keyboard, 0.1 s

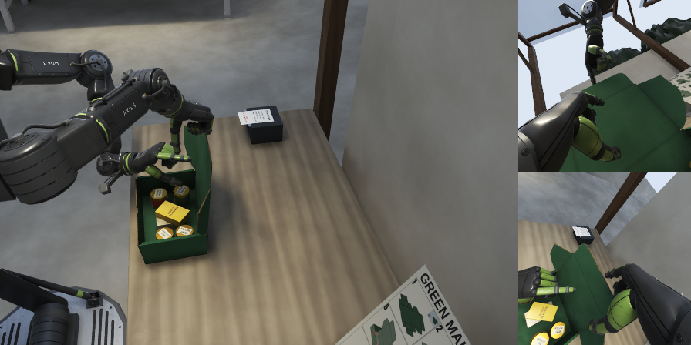R -153 670 866, -1 100 -2, 68 2 73, 56, tips 14 0 124, 21 105 125, 5 38 66, -9 37 59, -21 38 55. L -200 822 923, 92 35 -20, -34 94 7, 57, tips 14 0 124, 21 -105 124, 5 -40 64, -9 -38 59, -21 -38 55. Base. Camera 989, 0 67 75, 100 -1 0

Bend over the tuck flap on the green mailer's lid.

R> a2 f9 middle 0 1 -1 L> d8 x1
